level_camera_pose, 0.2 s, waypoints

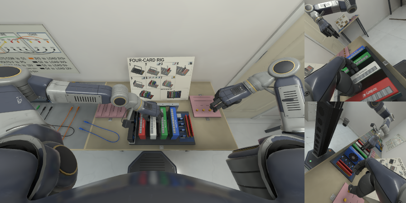R 332 440 243, 0 100 1, -98 0 -18, 38, tips 15 20 124, 24 73 126, 7 73 126, -10 40 66, -21 39 60. L 3 515 215, 7 100 -1, -100 7 -1, 34, tips 15 -22 124, 24 -71 126, 6 -71 126, -10 -43 56, -20 -35 60. Base. Head 0 57. Camera 646, 0 84 54, 100 0 0
R583610311500600501402500482038t500500500i500500500m500500500r500500500l500500500 L501629304507600499400507499034t500500500i500500500m500500500r500500500l500500500 B500500500 E500500

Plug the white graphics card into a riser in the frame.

Rl499500500 L498623304507600500400507499041t500504500i500497500m500497500r500502504l500499500 E499500
